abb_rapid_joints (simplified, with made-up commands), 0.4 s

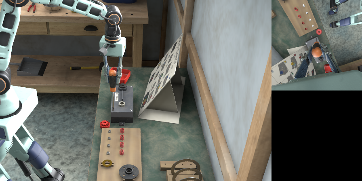R joints -28 15 -2 99 1 66 111, 444 200 237, -1 1 -100, -100 -6 1, 32. Torso joints 367. Base. Camera 799 -1054 1051, -16 81 -56, 98 22 3
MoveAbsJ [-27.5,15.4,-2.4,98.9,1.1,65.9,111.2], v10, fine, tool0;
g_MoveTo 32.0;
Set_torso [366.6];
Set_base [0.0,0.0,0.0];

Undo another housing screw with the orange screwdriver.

MoveAbsJ [-21.1,15.3,5.3,99.6,-1.4,65.5,57.1], v80, fine, tool0;
g_MoveTo 0.0;
Set_base [-0.1,-0.2,0.0];
